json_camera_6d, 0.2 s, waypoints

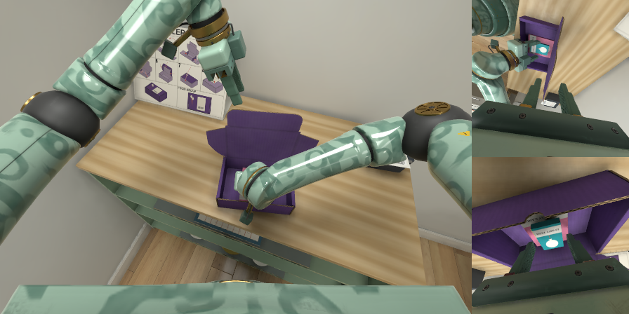R 58 72 606, 5 8 100, -99 -10 6, 63. L 3 -141 446, 34 58 74, 11 -81 58, 35. Base. Head 0 55. Camera 1400, 0 -57 -82
{"right": {"position": [0.058, 0.072, 0.606], "rotation": [-0.106, 0.992, -0.074, -0.993, -0.102, 0.058], "gripper": 0.063}, "left": {"position": [0.003, -0.141, 0.446], "rotation": [-0.934, 0.120, 0.337, 0.106, -0.807, 0.581], "gripper": 0.035}, "base": [0.000, 0.000, 0.000], "head": [0.002, 0.961]}

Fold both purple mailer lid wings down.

{"right": {"position": [0.058, 0.063, 0.579], "rotation": [-0.102, 0.992, -0.075, -0.994, -0.098, 0.056], "gripper": 0.063}, "left": {"position": [0.003, -0.129, 0.461], "rotation": [-0.933, 0.118, 0.339, 0.106, -0.812, 0.574], "gripper": 0.035}, "base": [0.000, 0.000, 0.000], "head": [0.002, 0.961]}
